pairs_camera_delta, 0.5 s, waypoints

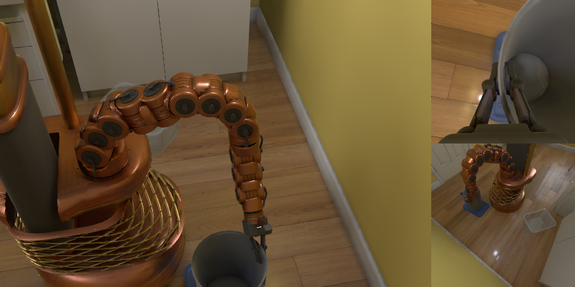R 148 371 1595, 17 98 14, -91 21 -35, 5. Camera 1674, -1 -68 -73

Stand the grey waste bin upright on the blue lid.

position x=+0 y=+0 z=+0 rotation rx=+0.3 ry=+0.4 rz=-0.6 grip=+47
